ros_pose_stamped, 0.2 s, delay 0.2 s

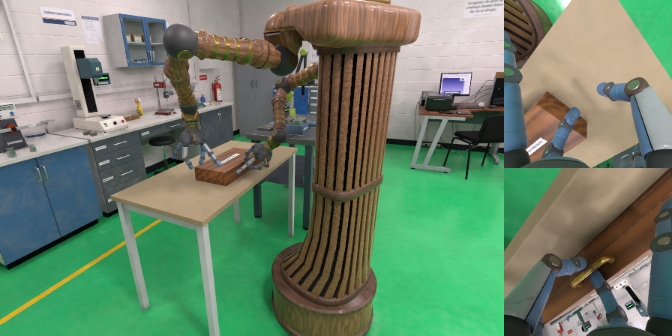R 460 159 58, 66 28 -70, 64 27 72, 15, tips 0 -17 178, 139 0 164, 0 17 179, -145 0 158. L 394 538 181, 0 0 -100, -39 92 0, 49, tips 0 34 179, 143 0 160, 0 -34 179, -146 0 157. Base. Camera -815 1125 641, 74 -57 -35, -62 -78 -4
right_pose: {position: {x: 0.4601, y: 0.1586, z: 0.0576}, orientation: {x: 0.508, y: 0.768, z: 0.323, w: 0.217}}
right_gripper: {position: 0.0150}
right_thumb: {thumb_x: 0.0000, thumb_y: -0.0174, thumb_z: 0.1785}
right_index: {index_x: 0.1387, index_y: 0.0000, index_z: 0.1639}
right_middle: {middle_x: 0.0000, middle_y: 0.0171, middle_z: 0.1788}
right_ring: {ring_x: -0.1447, ring_y: 0.0000, ring_z: 0.1581}
left_pose: {position: {x: 0.3936, y: 0.5385, z: 0.1807}, orientation: {x: -0.200, y: 0.980, z: -0.002, w: 0.001}}
left_gripper: {position: 0.0492}
left_thumb: {thumb_x: 0.0000, thumb_y: 0.0345, thumb_z: 0.1791}
left_index: {index_x: 0.1432, index_y: -0.0004, index_z: 0.1601}
left_middle: {middle_x: 0.0004, middle_y: -0.0343, middle_z: 0.1791}
left_ring: {ring_x: -0.1459, ring_y: 0.0000, ring_z: 0.1572}
base: {forward: 0.0000, left: 0.0000, turn_left: 0.000}

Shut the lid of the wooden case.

right_pose: {position: {x: 0.4329, y: 0.1247, z: 0.1028}, orientation: {x: 0.514, y: 0.778, z: 0.300, w: 0.200}}
right_gripper: {position: 0.0457}
right_thumb: {thumb_x: 0.0000, thumb_y: -0.0348, thumb_z: 0.1786}
right_index: {index_x: 0.1460, index_y: 0.0000, index_z: 0.1580}
right_middle: {middle_x: -0.0001, middle_y: 0.0350, middle_z: 0.1787}
right_ring: {ring_x: -0.1454, ring_y: 0.0000, ring_z: 0.1572}
left_pose: {position: {x: 0.3933, y: 0.5385, z: 0.1807}, orientation: {x: -0.200, y: 0.980, z: -0.002, w: 0.002}}
left_gripper: {position: 0.0490}
left_thumb: {thumb_x: 0.0000, thumb_y: 0.0343, thumb_z: 0.1791}
left_index: {index_x: 0.1472, index_y: -0.0004, index_z: 0.1561}
left_middle: {middle_x: 0.0004, middle_y: -0.0344, middle_z: 0.1790}
left_ring: {ring_x: -0.1454, ring_y: 0.0000, ring_z: 0.1577}
base: {forward: 0.0000, left: 0.0001, turn_left: 0.000}
